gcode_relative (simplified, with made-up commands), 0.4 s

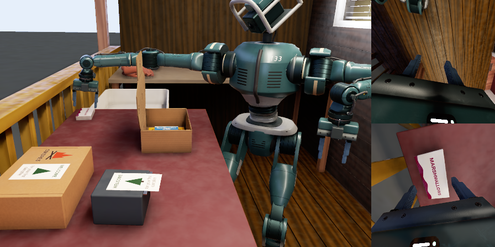R 265 -803 58, 6 -11 -99, -56 82 -13, 88. L 333 309 51, 1 0 -100, 0 100 0, 59. Base. Camera 1361 281 476, -85 -41 -33, -44 90 1

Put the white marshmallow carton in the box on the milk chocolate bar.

T1 G91 G1 X0.4 Y0.2 Z-35.4 A0.0 B0.0 C-0.5 S84.6
